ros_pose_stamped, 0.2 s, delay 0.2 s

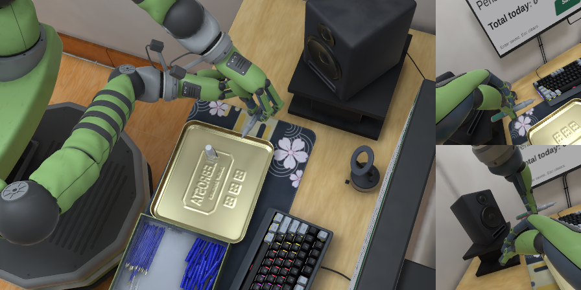R 617 269 156, 41 76 -50, 91 -35 22, 7, tips 15 30 147, 23 52 144, 6 52 143. L 694 165 210, 21 -10 -97, -97 9 -22, 9, tips 15 -29 146, 23 -53 142, 6 -54 143. Camera 939 -325 1309, -24 33 -91, 92 38 -11
right_pose: {position: {x: 0.6168, y: 0.2690, z: 0.1559}, orientation: {x: -0.681, y: -0.536, z: -0.457, w: 0.199}}
right_gripper: {position: 0.0067}
right_thumb: {thumb_x: 0.0152, thumb_y: 0.0304, thumb_z: 0.1466}
right_index: {index_x: 0.0227, index_y: 0.0521, index_z: 0.1439}
right_middle: {middle_x: 0.0064, middle_y: 0.0521, middle_z: 0.1431}
left_pose: {position: {x: 0.6937, y: 0.1648, z: 0.2101}, orientation: {x: -0.665, y: 0.738, z: -0.109, w: 0.043}}
left_gripper: {position: 0.0090}
left_thumb: {thumb_x: 0.0151, thumb_y: -0.0293, thumb_z: 0.1462}
left_index: {index_x: 0.0231, index_y: -0.0526, index_z: 0.1421}
left_middle: {middle_x: 0.0057, middle_y: -0.0540, middle_z: 0.1425}

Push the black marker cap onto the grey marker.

right_pose: {position: {x: 0.6178, y: 0.2010, z: 0.1772}, orientation: {x: -0.656, y: -0.328, z: -0.598, w: 0.323}}
right_gripper: {position: 0.0000}
right_thumb: {thumb_x: 0.0171, thumb_y: 0.0436, thumb_z: 0.1456}
right_index: {index_x: 0.0209, index_y: 0.0424, index_z: 0.1400}
right_middle: {middle_x: 0.0063, middle_y: 0.0473, middle_z: 0.1406}
left_pose: {position: {x: 0.6877, y: 0.2159, z: 0.2309}, orientation: {x: -0.550, y: 0.813, z: -0.131, w: 0.140}}
left_gripper: {position: 0.0000}
left_thumb: {thumb_x: 0.0167, thumb_y: -0.0427, thumb_z: 0.1455}
left_index: {index_x: 0.0214, index_y: -0.0449, index_z: 0.1390}
left_middle: {middle_x: 0.0056, middle_y: -0.0483, middle_z: 0.1398}
